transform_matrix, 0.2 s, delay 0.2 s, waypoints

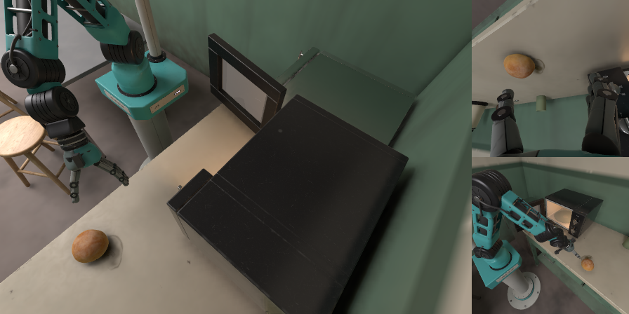R 400 -376 1020, 55 -23 -80, 39 92 0, 106, tips 0 -64 122, 19 62 123, 0 62 123, -19 62 123. Camera 815 -366 1613, -30 43 -85, 77 64 5
matrix: -0.740 0.387 0.550 0.400 0.311 0.922 -0.230 -0.376 -0.596 0.001 -0.803 1.020; gripper: 0.106; thumb: 0.000 -0.064 0.122; index: 0.019 0.062 0.123; middle: 0.000 0.062 0.123; ring: -0.019 0.062 0.123

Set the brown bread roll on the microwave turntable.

matrix: -0.591 0.483 0.646 0.400 0.327 0.876 -0.355 -0.454 -0.737 0.002 -0.676 0.980
